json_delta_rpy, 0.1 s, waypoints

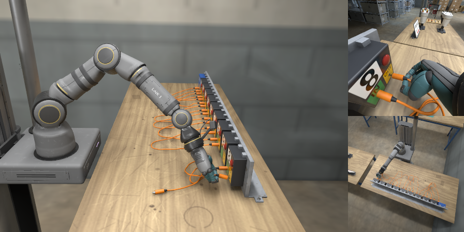R 614 -154 895, 60 14 -79, -9 -97 -24, 0, tips 14 35 90, 16 46 91, 6 37 56. Base. Camera 440 -879 1422, 4 92 -40, 100 -3 3

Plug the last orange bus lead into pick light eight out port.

{"arm": {"position": {"x": 0.5, "y": -0.1, "z": 0.1}, "rotation": {"roll": 0.0, "pitch": -0.3, "yaw": 0.5}, "thumb": {"thumb_x": 0.7, "thumb_y": 0.9, "thumb_z": -0.6}, "index": {"index_x": 0.1, "index_y": -0.7, "index_z": -0.1}, "middle": {"middle_x": 0.0, "middle_y": -0.1, "middle_z": -0.5}}, "base": {"forward": 0.0, "left": 0.1, "turn_left": 0.0}}
